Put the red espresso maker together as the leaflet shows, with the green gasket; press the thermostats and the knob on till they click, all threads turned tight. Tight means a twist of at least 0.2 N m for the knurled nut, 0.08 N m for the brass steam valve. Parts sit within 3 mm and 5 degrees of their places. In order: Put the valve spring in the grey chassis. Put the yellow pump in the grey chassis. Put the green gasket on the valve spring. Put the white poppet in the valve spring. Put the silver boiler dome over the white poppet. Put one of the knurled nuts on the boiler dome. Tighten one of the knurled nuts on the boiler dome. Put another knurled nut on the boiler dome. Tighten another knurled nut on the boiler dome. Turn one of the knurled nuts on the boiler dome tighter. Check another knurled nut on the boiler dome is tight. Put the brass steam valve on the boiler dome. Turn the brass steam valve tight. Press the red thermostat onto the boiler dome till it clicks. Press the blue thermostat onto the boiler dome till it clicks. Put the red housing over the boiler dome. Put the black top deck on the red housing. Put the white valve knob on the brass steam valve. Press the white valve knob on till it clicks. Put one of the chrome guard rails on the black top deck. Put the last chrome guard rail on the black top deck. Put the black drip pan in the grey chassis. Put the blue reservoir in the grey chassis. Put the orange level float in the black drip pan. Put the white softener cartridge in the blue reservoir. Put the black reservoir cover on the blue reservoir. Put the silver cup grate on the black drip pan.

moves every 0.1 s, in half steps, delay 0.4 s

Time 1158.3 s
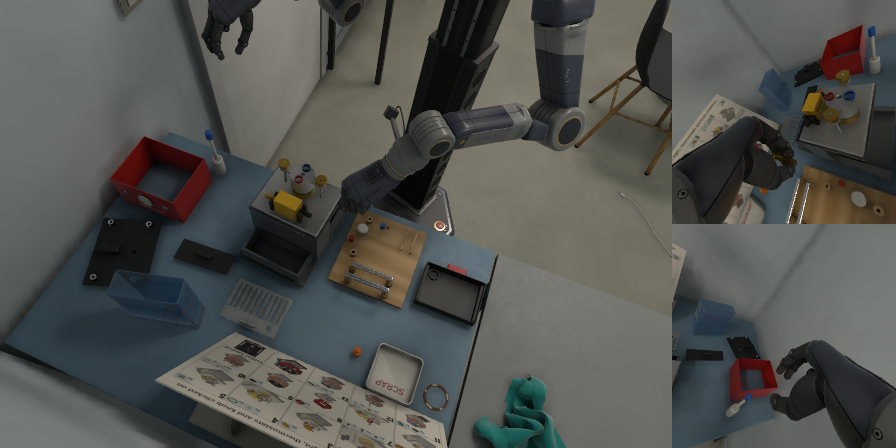C561 R452663446478597486418474448030t515524624i524569626m507569625r490540566l479539560e514677511 L516698379493600498594507534006t515466624i523445625m506443626r490457555l478459550e618670403

L427494569498504501500
L446526551501504502500
L468554532
L488550516
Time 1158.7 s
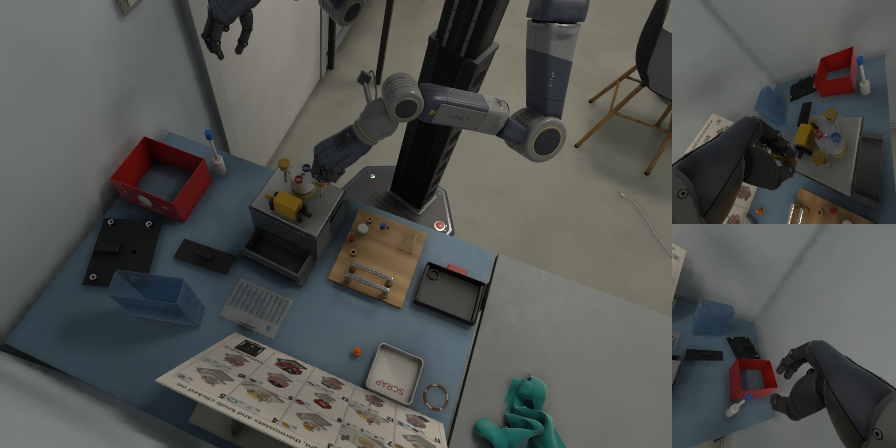C561 R452663446478597486418474448030t515524624i524569626m507569625r490540566l479539560e514677511 L499692394494600498594507532006t515466624i523445625m506443626r490457555l478459550e602667394

L500532504
L503514501
L503504501
hold
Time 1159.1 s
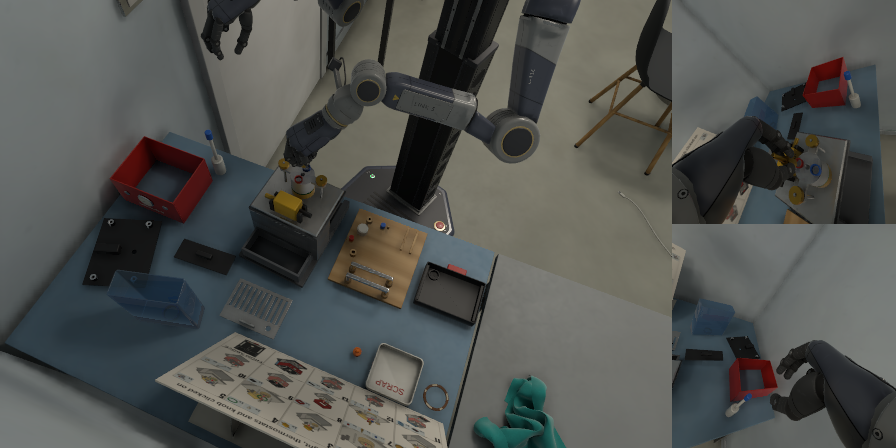C561 R452663447479597486418474448030t515524624i524569626m507569625r490540566l479539560e514677511 L490700402494600498595507531006t515466624i523445625m506443626r490457555l478459550e595667395

hold
hold
hold
L503500501499500498500
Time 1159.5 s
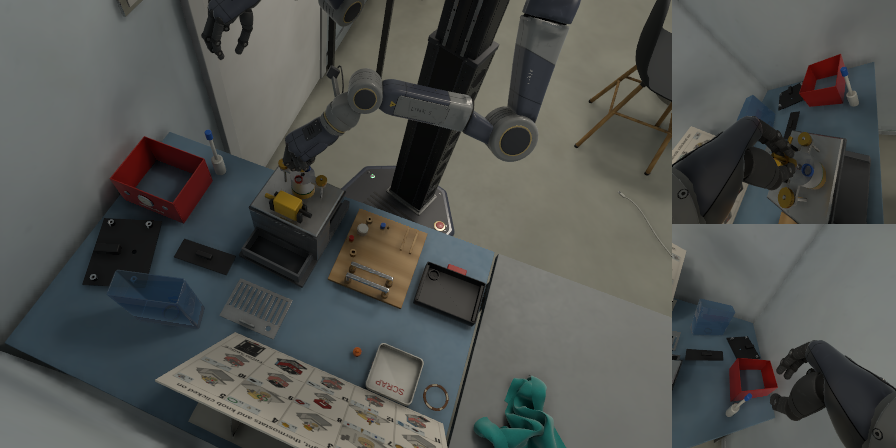C561 R452663446479597486418474448030t515524624i524569626m507569625r490540566l479539560e514677511 L490703402493600498595507531006t515466624i523445625m506443626r490457555l478459550e595668396

L501502502
L501504502500500496500
L502506503
L501508502500500496500
L501508502
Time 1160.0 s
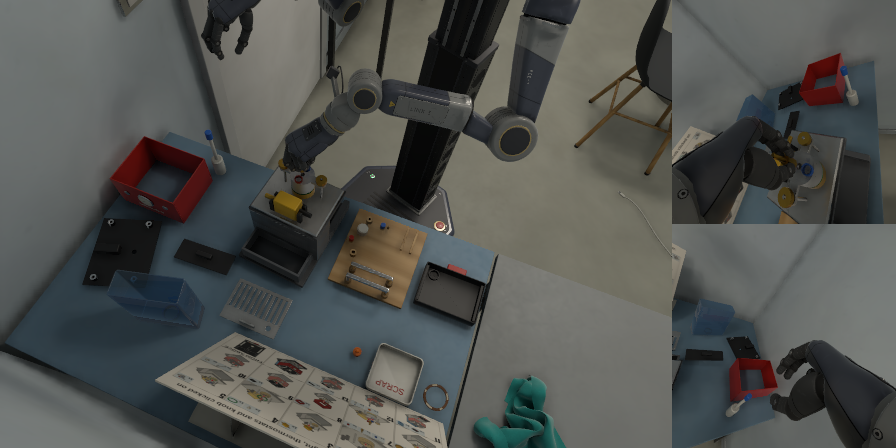C561 R452663446478597486418474448030t515524624i524569626m507569625r490540566l479539560e514677511 L490703402494600498595506530006t515466624i523445625m506443626r490457555l478459550e595668396

L503506501
L503508501t499486495m500508497
L503508501
L504506502
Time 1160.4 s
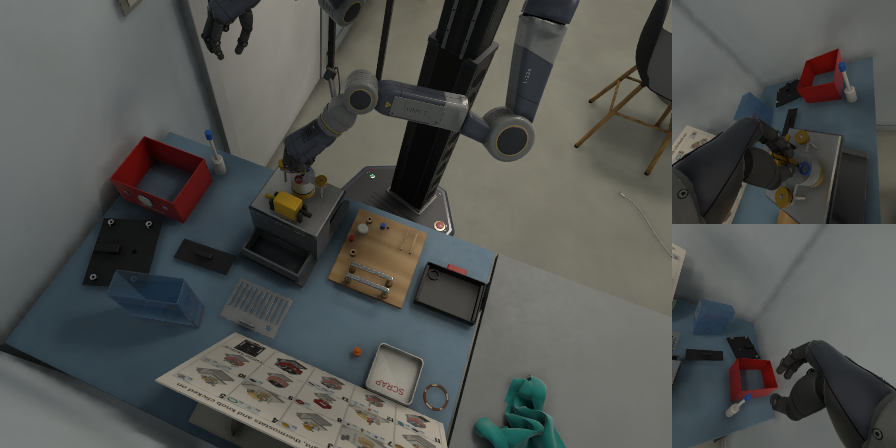C561 R452663447478597486418474448030t515524624i524569626m507569625r490540566l479539560e514677511 L490705402497600498595503531006t515466624i523445625m506443626r490457555l478459550e593667396

hold
L503500501
hold
hold
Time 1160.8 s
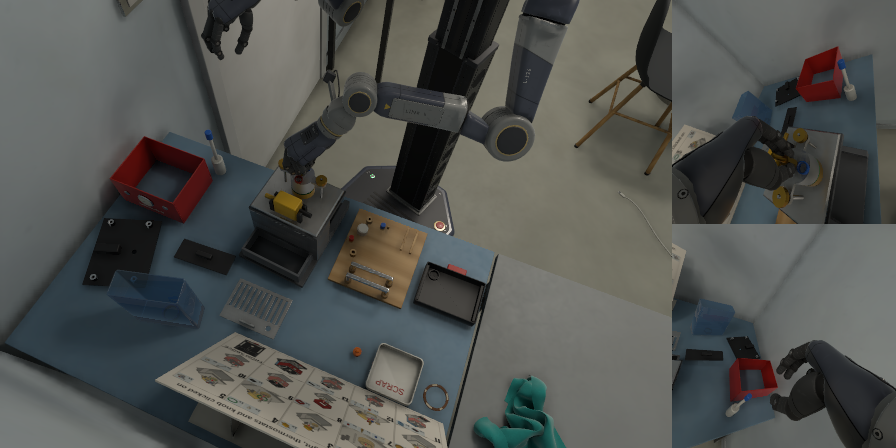C561 R452663447479597486418474448030t515524624i524569626m507569625r490540566l479539560e514677511 L490707402497600498595503530006t515465624i523445625m506443626r490457555l478459550e594667396

hold
hold
hold
hold
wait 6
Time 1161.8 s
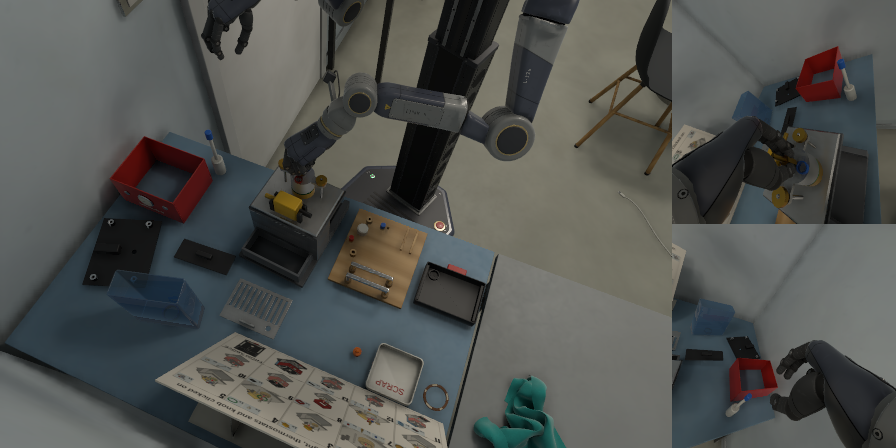C561 R452663447479597486418474448030t515524624i524569626m507569625r490540566l479539560e514677511 L490707402497600498595503530006t515465624i523446625m506443626r490457555l478459550e594667396

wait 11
Lt501486496m500509496
hold
hold
hold
hold
hold
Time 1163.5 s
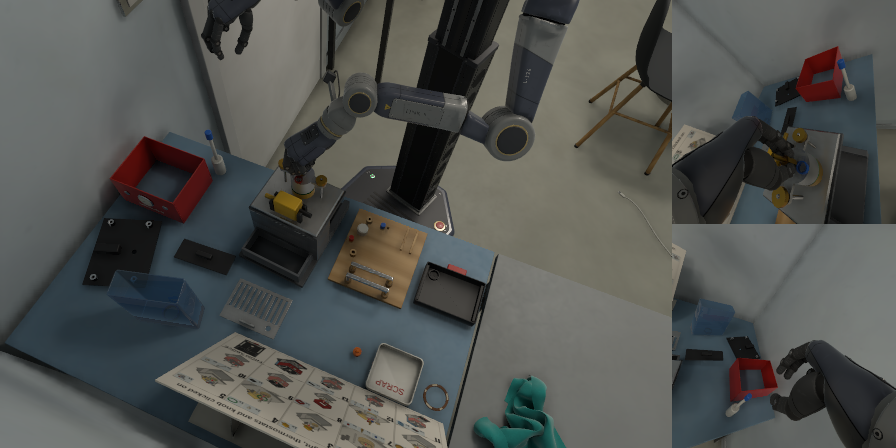C561 R452663446479597486418474448030t515524624i524569626m507569625r490540566l479539560e514677511 L490707402497600498595503530006t515466624i523446625m507443626r490457555l478459550e594667396

hold
hold
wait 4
L503500501503502498500
L503500501504502495500
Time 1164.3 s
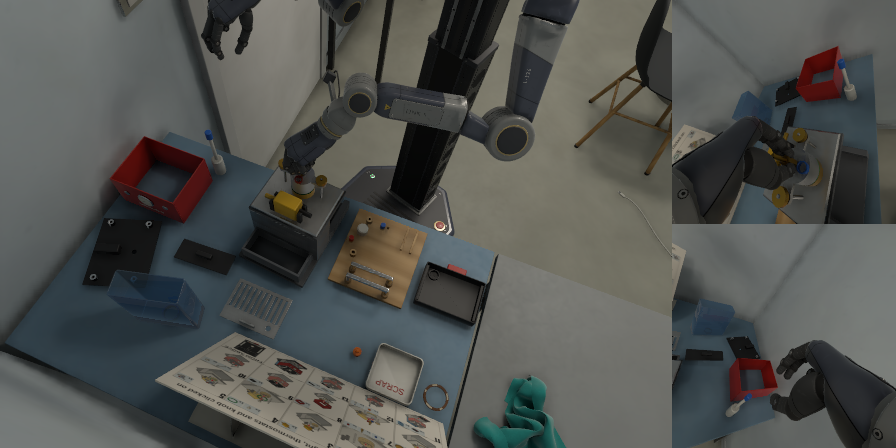C561 R452663447479597486418474448030t515524624i524569626m507569625r490540566l479539560e514677511 L490707402497600498595503530006t515466625i523446625m507443626r490457555l478459550e594667396

Lt501487496m499508497
L504500502501502497500t501488496
L504500502500508500500i499505498
L503500501500518500500e504490482
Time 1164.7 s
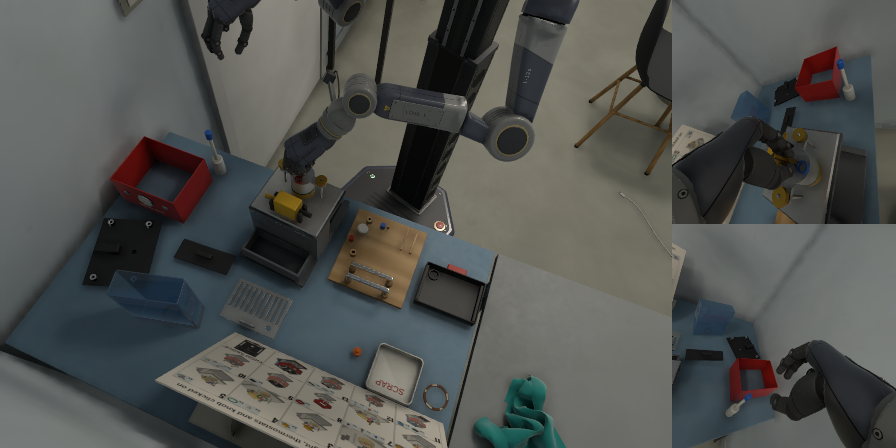C561 R452663447478597486418474448030t515524624i524569626m507569625r490540566l479539560e514677511 L490707402499600500595501530006t515465625i523445625m507443626r490457555l478459550e593667396

L505500502500548500500m499508496
L505500502500576500500
L504500500502588499500
L504500500502588499500
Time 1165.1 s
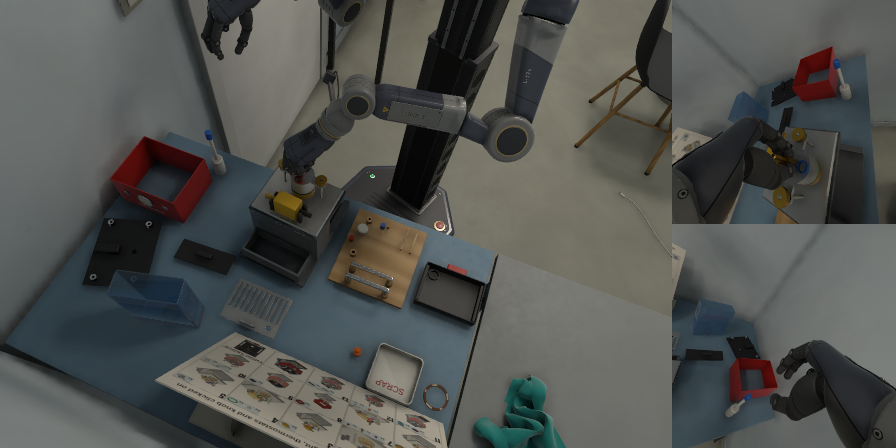C561 R452663447479597486418474448030t515524624i524569626m507569625r490540566l479539560e514677511 L490707402500600500598500518007t515466624i524445625m507443626r490457555l478459550e593666394

L503500501500590500500
L502500499500592500500
L502500499501592502500
L502500499501592502500t499489497
